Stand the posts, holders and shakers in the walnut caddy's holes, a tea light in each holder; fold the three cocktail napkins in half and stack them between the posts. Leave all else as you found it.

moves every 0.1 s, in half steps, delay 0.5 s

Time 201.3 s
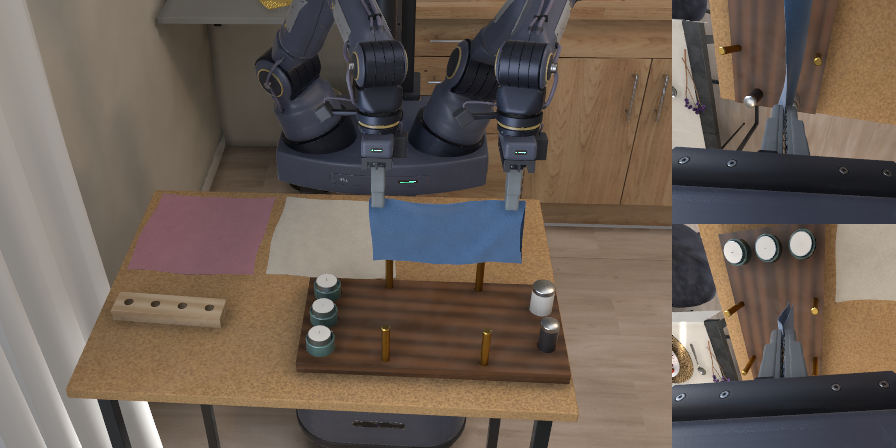C538 R509698517498598480510520598002e495630605 L562697512498598481510520598002e594630595

R494516452494500500500 L492516452496500500500
R494520458 L494520458494500500500
R494526464496500500500 L496524464
R496528474 L496528474
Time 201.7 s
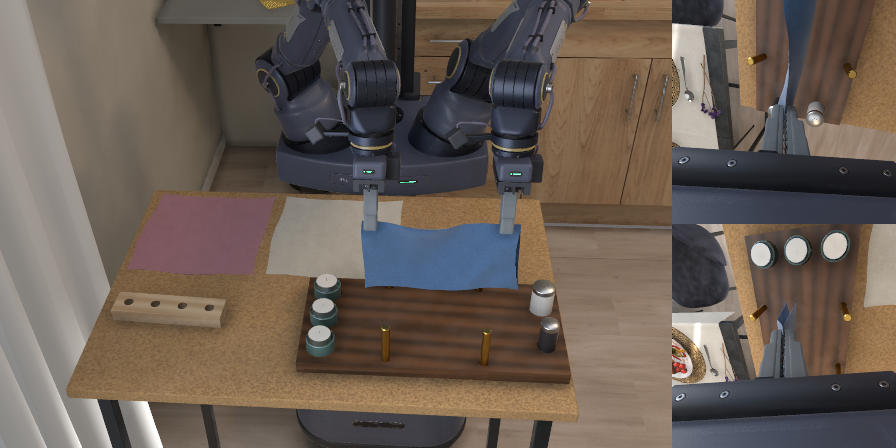C538 R506701504498597477510523597002e495637596 L559700499497597477510523597002e591635586

R498528482 L496528480498500500500
R498530488 L496530488
R498532492 L498532492
R496532494498500500500 L498534494e504522484
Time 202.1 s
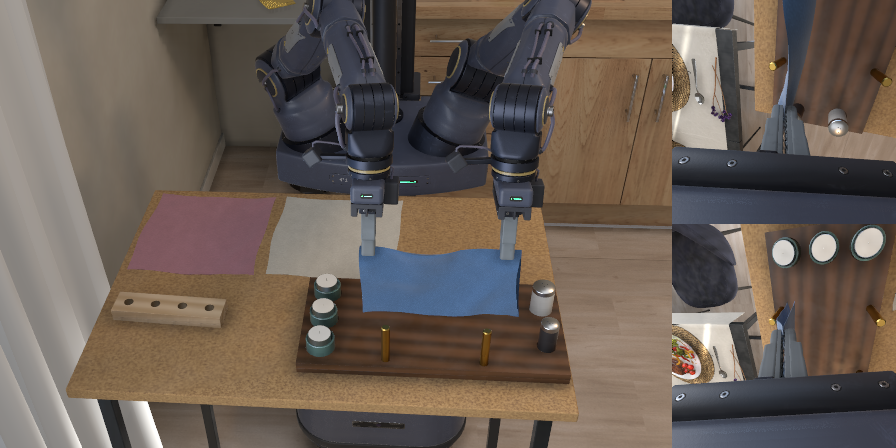C538 R505705496498597475510525596002e495645588 L558705490497597475510525596002e587641579

R496532496 L498532494
R498528496 L498526496
R498520498 L498518498
L498510502
